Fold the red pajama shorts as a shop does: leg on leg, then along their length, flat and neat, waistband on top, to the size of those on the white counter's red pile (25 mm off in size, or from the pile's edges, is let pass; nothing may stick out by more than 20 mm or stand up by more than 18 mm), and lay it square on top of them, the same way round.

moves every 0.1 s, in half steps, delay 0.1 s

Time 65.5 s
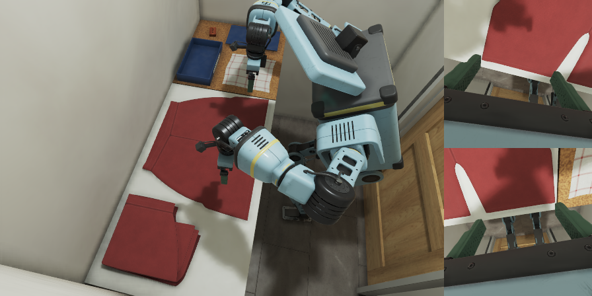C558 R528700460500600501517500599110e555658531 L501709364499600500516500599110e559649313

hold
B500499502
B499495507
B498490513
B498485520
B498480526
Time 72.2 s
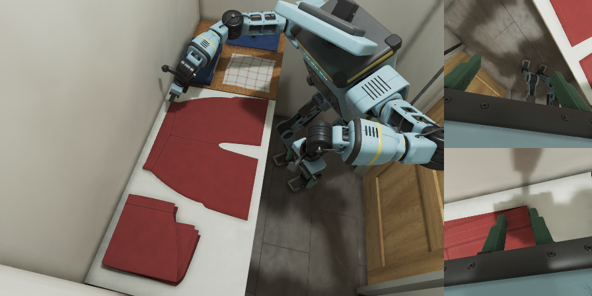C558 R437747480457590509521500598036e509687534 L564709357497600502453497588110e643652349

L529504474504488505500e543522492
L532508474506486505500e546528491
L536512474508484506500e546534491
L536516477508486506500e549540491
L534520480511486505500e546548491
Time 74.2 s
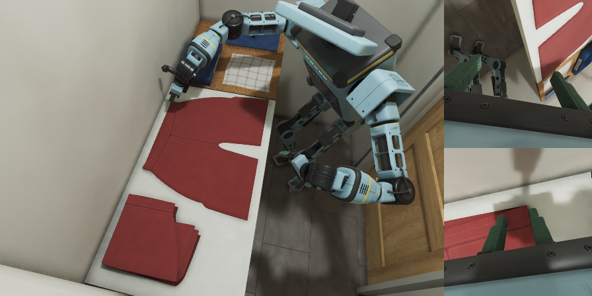C558 R437747480457590509521500598036e509687534 L558734385474575561449436557110e643724348

L438478613513524507500e396528521
L442472621510526507500e388514525
L449466621506526505500e390500526
L458464623502528504500e389488531
L467464620498528503500e391476535
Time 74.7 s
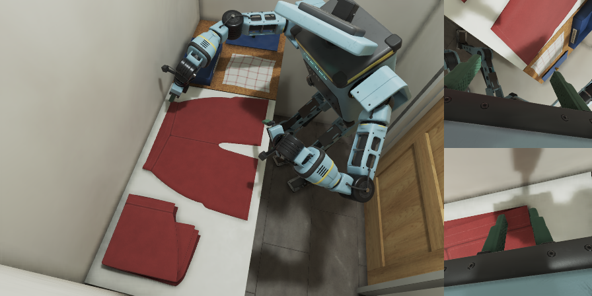C558 R437747480457590509521500598036e509687534 L543726418488569571467429563110e612726355

L477466620495528504500e396466538
L487470617490526503500e403458541
L496474611488526503500e408448545
L502478603483526503500e417442546
L507486596480522503500e425438549
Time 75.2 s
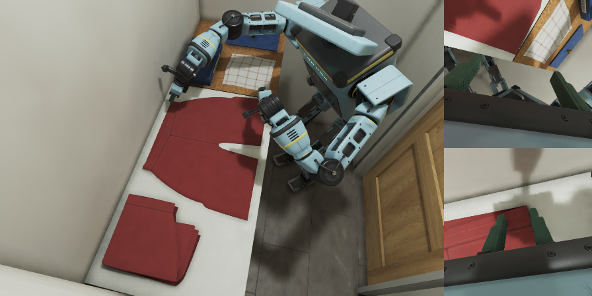C558 R437747480457590509521500598036e509687534 L540719450504576564487437576110e586714367

L513492588479520505500e434436551
L517498579476520505500e441434551
L518502570474518506500e448430551
L518508560474516506500e457432553
L518512550474514506500e466438550
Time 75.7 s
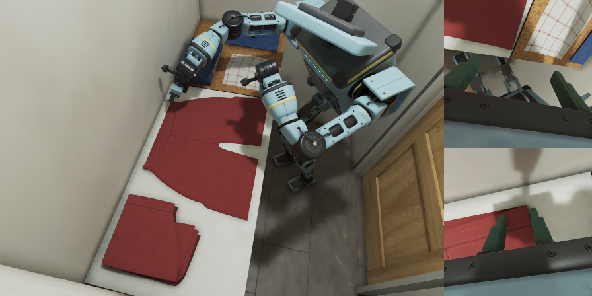C558 R437747480457590509521500598036e509687534 L544719471510590543505456590110e570695382

L517516542475512507500e471438553
L514518532474510508500e479444546
L511518525475508507500e482448549
L510518520477506508500e486454547
L507518515480504508500e491456540
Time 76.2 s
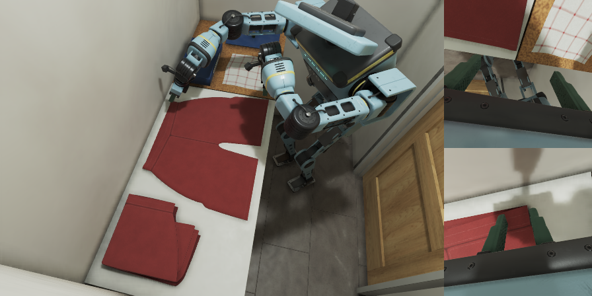C558 R437747480457590509521500598036e509687534 L548724480507598519515480597110e564680395

L506516509481504506500e495458534
L504516505483504507500e495468534
L502514504485502507500e497476528
L500510503486502505500e498476526
L500506500490502503500e500478520
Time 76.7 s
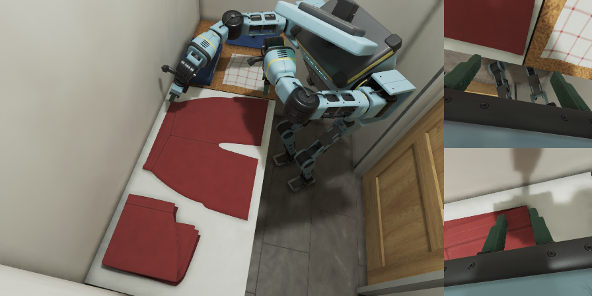C558 R437748480458590509521500598036e509688534 L548728482501600503519497598110e562671404

L500506500493500503500
L500504500496500502500
hold
hold
R500504500 L502512501500500500493
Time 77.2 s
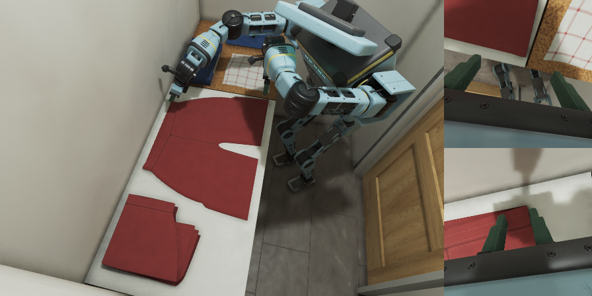C558 R437747480457590509521500598036e509687534 L548728482500600500519500598110e562669406

R500506500 L502522501500500500483
R500510500 L500530503
R500510500 L499534504500500500487
R500512500 L501540506
R500512500 L502544504500500500486
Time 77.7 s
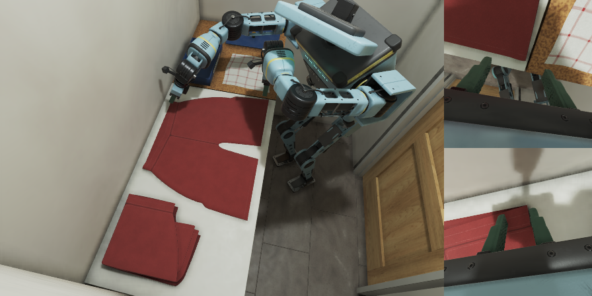C558 R437750480457590509521500598036e509689534 L549737483500600500519500598080e561674407

R499514502 L502546504
R499512502 L502546504503500500487e496518505
R500512500 L499544504e496520505
R500512500 L499544504500500500490e496520505
R502512501 L500540503e496522505
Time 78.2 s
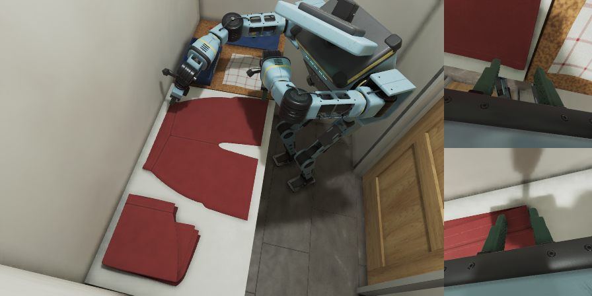C558 R437753481457590509521500598036e509690533 L549749484500600500519500598043e560680409

R502510501 L502536504500500500493e497518508
R502510501 L500532503e497520508
R497504500 L500524503e498514506
R500504500 L500514500
hold
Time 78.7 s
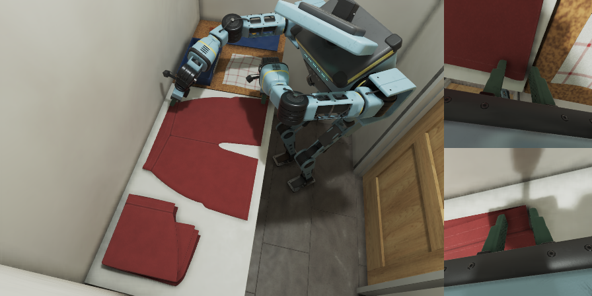C558 R437755481457590509521500598036e509691533 L549757484500600500519500598036e559684410

R500502500 L500500500
hold
hold
R500502500 L500502500
R500506500 L500506500
R500510500 L500510500
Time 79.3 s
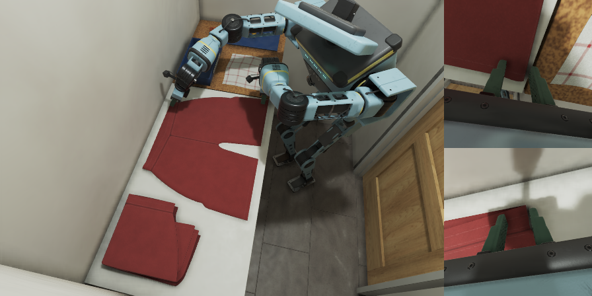C558 R437756481457590509521500598036e509692533 L549757484500600500519500598036e559684410

R501512498 L500510500
R501512498 L500510500
R500512500 L500510500
R500510500 L500510500
R500508500 L500508500
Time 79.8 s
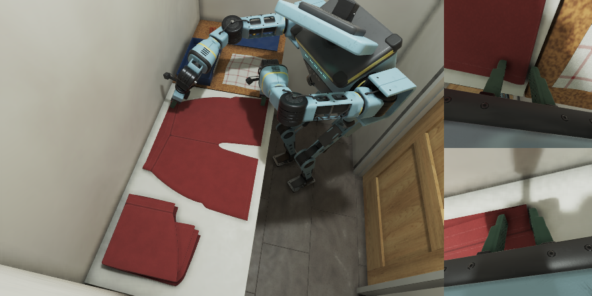C558 R437759481457590509521500598036e509693533 L549760484500600500519500598036e559686410

hold
R500508500
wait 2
R500508500500502500496 L500504497500500500496
R500508497500502500490 L500504497500500500492
R498508499501500498496 L500504497
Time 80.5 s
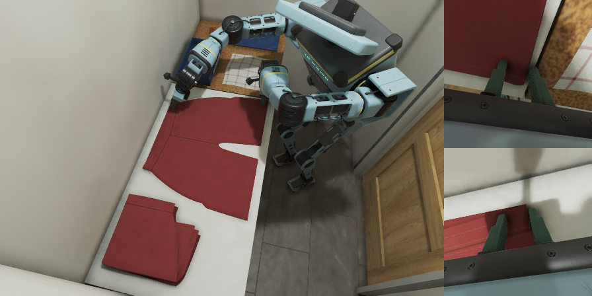C558 R437759480457590509521501598027e509693532 L549760484500600500519500598029e559686410

R500508500501500498497 L500504497501500498494
L500504497
R500508497501500498493 L500504497501500498496
R498508499 L500504497
R498508499501500498496 L500504497500500500496
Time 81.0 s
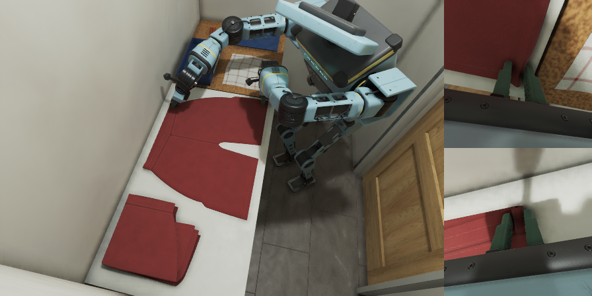C558 R437759479457590509521501598019e509693531 L549760483500600500519500598019e559686409

R500508497 L499504494
R498508499500500500496 L499504494501500498496
R500508497
R500508497501500498496 L500504497500500500497
L498504496
